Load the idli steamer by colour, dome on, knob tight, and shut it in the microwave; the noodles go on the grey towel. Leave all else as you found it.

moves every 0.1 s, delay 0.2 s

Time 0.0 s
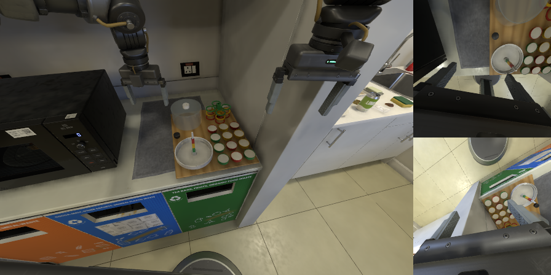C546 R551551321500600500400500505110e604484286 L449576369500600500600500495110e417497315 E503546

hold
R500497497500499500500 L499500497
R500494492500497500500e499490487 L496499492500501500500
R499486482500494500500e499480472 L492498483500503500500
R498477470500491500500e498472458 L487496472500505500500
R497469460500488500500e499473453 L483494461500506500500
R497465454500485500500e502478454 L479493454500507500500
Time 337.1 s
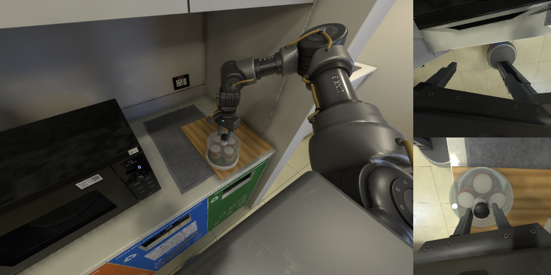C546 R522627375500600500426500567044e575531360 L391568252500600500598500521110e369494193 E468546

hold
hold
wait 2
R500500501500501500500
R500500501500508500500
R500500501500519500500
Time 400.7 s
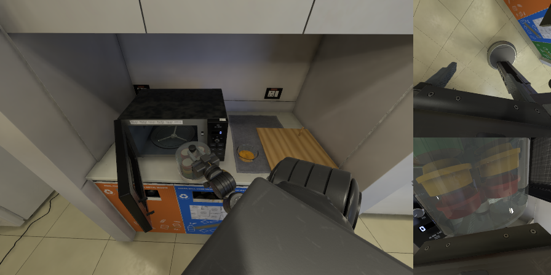C540 R480620376445500584416501445033e548648268 L390570219500600500588500547110e384496156 E452540

R457498534500510501500e446498531
R464499540500511500500e457496538
R470499544500511500500e459493542
R474498544501511500500e462490542
R479499540501511500500e464488534
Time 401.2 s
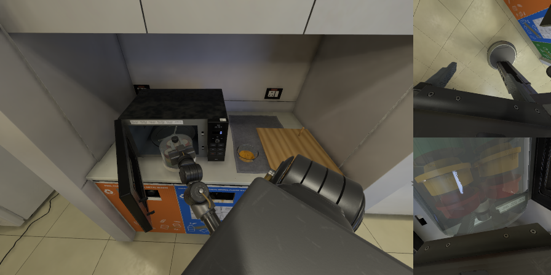C540 R457620397463501593407500463033e519647283 L390570219500600500588500547110e384496156 E452540

R484499529501508500500
R490498518500505500500
R497498507
hold
R502498499501500500500
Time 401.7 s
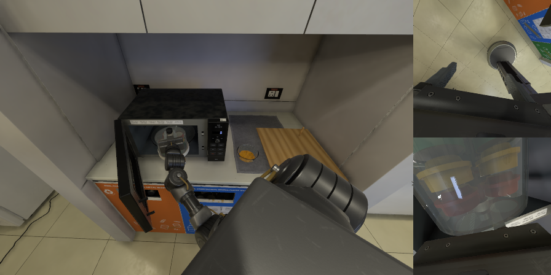C540 R451621408472501596404500472033e507642294 L390570219500600500588500547110e385496156 E452540

hold
hold
R499498503
R499498509501501500500
R497498519501502500500
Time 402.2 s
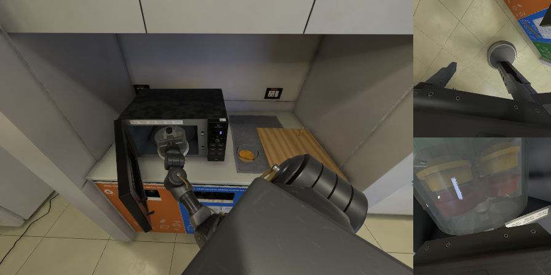C540 R451621409472501596404500472033e506642295 L390570219500600500588500547110e385496156 E452540

R496497527501503500500
R494497536501504500500
R493498540501505500500
R493498541501505500500
R494498539500505499500
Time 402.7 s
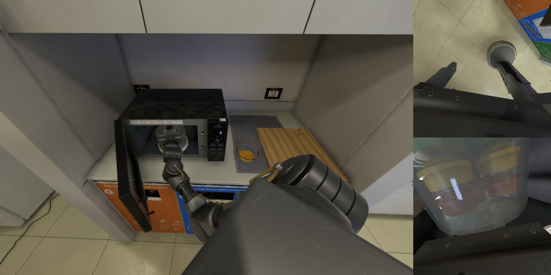C540 R448621426479500598402500479033e500636307 L390570219500600500588500547110e384496156 E452540

R494499537500504500500
R495500534500503500500
R496502528500502500500
R497502523500502500500
R498503515
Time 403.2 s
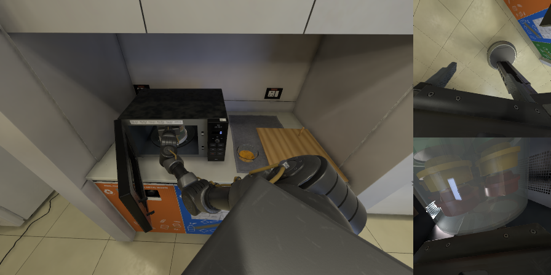C540 R445623444485500599401500485033e493625322 L390570219500600500588500547110e385496156 E452540

R499502508501501500500
R500503504
R500504502500501499523
hold
hold
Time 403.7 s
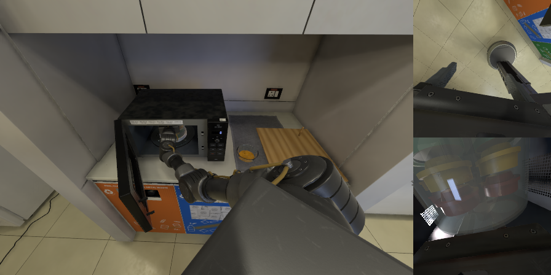C540 R444624448486500599401499486044e490620329 L390570219500600500588500547110e384496157 E452540

hold
hold
hold
R502500494
R503499486
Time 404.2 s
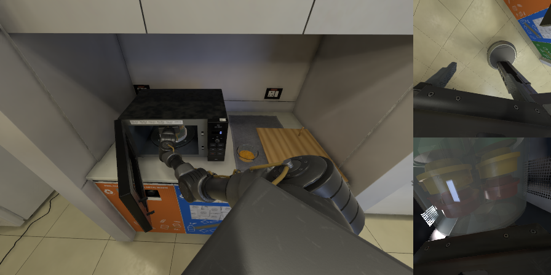C540 R444625448486500599401500486056e490620328 L390570219500600500588500547110e384496157 E452540

R504500472
R505498460
R507498450500499500500
R509498446501498500500
R511500444500496500500
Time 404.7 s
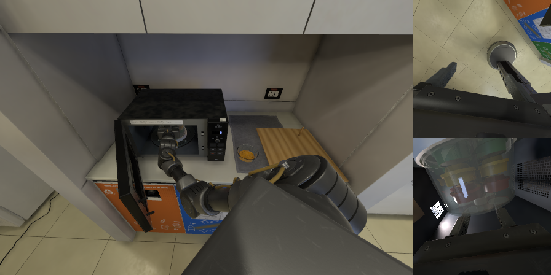C540 R447624430485501599401500485056e494630314 L390570219500600500588500547110e384496157 E452540

R513502444500494500500
R515502446499491500500
R516504446499489499500
R516503450499489499500
R514503455499490500500
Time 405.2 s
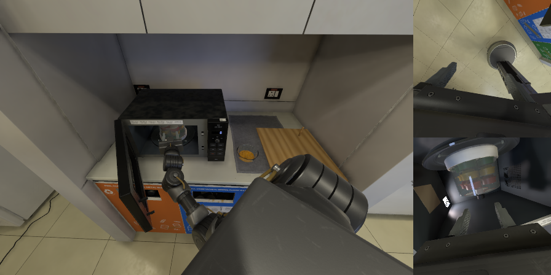C540 R454625402472503596404500472056e508643291 L390570219500600500588500547110e384496157 E452540

R510502467499492500500
R506502480500495500500
R502501491
hold
hold
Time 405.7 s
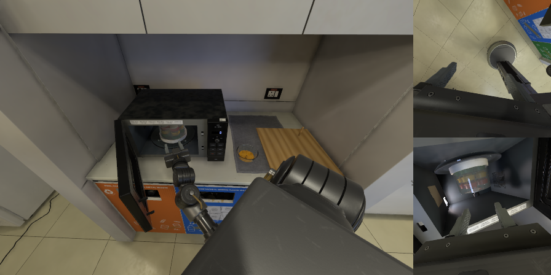C540 R458626390463504593407500463056e521647279 L390570219500600500588500547110e384496157 E452540

hold
hold
Re507501507
Re518503519
Re526504529
Re527502535
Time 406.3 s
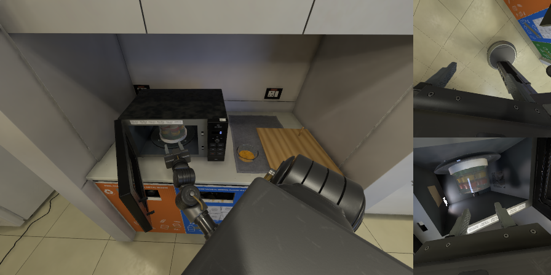C540 R458626390463503593407500463056e524648283 L390570219500600500588500547110e384496157 E452540

Re525500536
Re523497537
R500500499500500500460e520496535
R502501495500499500460e517497522
R504503489499497499460
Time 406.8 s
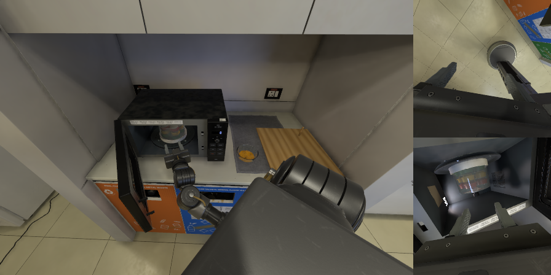C540 R458626389463503593407500463056e536647300 L390570219500600500588500547110e384496157 E452540

R507505476499494499460
R511506463499492499468
R514510453498489499500
R515511449498488499500
R516511446499488500500
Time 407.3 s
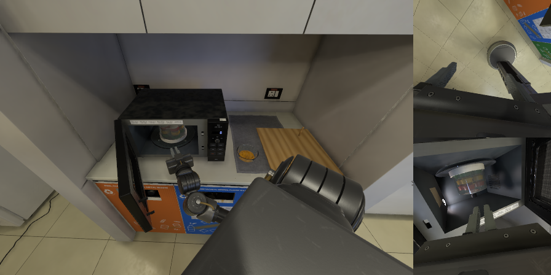C540 R461629378454505589411501454000e550648296 L390570219500600500588500547110e384496157 E452540

R514511446499488500500
R510511446499488499500e543489481
R505510445499488499500
R498508444499489499500
R493507443499489499500
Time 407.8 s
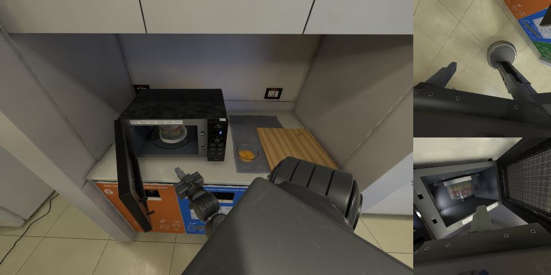C540 R468634350437508577423500436000e573644284 L390570219500600500588500547110e384496157 E452540

R490507442499490499500
R489507442499490498500
R488507442499489498500
R488507444499490499500
R484507447499491499500
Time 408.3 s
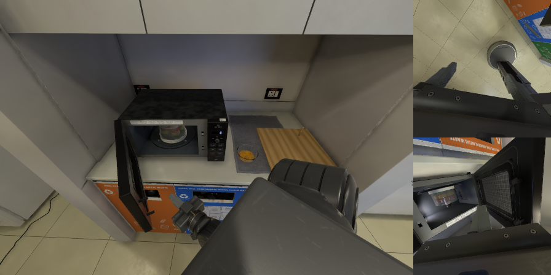C540 R464638321424512564436501423000e579641269 L390571219500600500588500547110e384496157 E452540

R478506451499493499500e489500477
R468503459
R460502468
R456501481500501500500
R456500494499504500500
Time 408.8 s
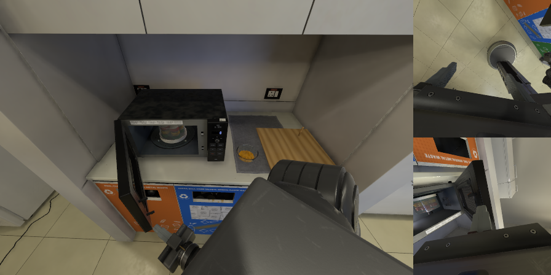C540 R450641295417514555445500417000e569641255 L390570219500600500588500547110e384496157 E452540

R464500513499507500500e451509495
R474500528500509500500e457510510
R492500538500509500500e474509518
R509500541500509500500e492505516
R527500540500507500500
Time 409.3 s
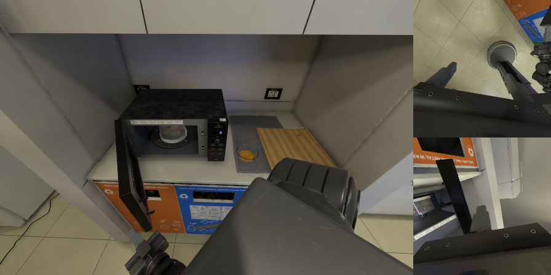C540 R435641300424513563436500423000e548645255 L390570219500600500588500547110e385496157 E452540

R540500539500506500500
R546500540500505500500
R545500542499505500500
R541500545500505500500
R538500546500505499500
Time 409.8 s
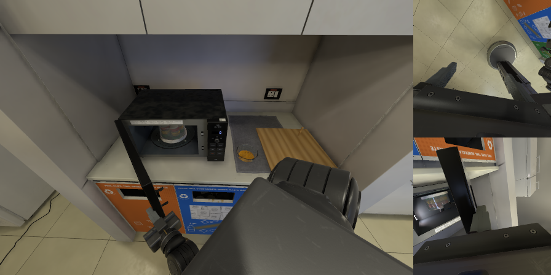C540 R451641319431513571428500431000e560645264 L390570220500600500588500547110e384496158 E452540

R535500550500506499500
R532500553500508499500e519497533
R530500555500508500500e515497535
R532501552500508500500e517495532
R531499550500509500500e512495529
